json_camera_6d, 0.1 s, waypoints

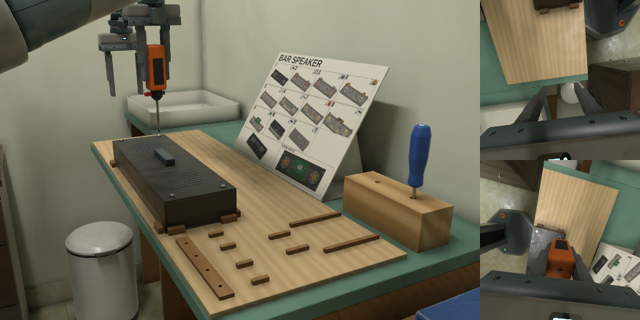R -208 -208 1108, 0 95 32, 85 -17 50, 42. L -336 -205 1335, 1 95 31, -90 14 -42, 70. Base. Camera 1167, -1 -95 -31
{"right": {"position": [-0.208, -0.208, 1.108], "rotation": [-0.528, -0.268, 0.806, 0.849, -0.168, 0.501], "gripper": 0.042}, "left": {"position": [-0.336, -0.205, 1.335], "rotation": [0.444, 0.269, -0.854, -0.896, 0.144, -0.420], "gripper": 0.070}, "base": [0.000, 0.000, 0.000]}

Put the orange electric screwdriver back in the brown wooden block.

{"right": {"position": [-0.192, -0.228, 1.086], "rotation": [-0.512, -0.267, 0.816, 0.859, -0.161, 0.486], "gripper": 0.025}, "left": {"position": [-0.336, -0.205, 1.335], "rotation": [0.438, 0.276, -0.855, -0.899, 0.139, -0.416], "gripper": 0.070}, "base": [0.000, 0.000, 0.000]}
